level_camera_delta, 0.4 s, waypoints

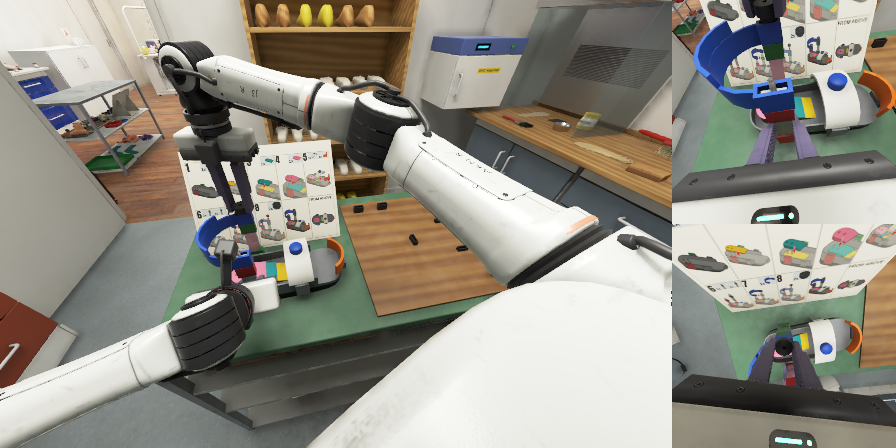R -217 307 405, 0 100 -1, 100 0 -7, 30. L -185 429 284, -18 70 69, 97 0 25, 27. Base. Head -35 42. Camera 524, 0 67 75, 100 0 0

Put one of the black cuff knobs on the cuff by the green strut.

R500503502501610499490 L500500500500500500473 B500500500 E501500
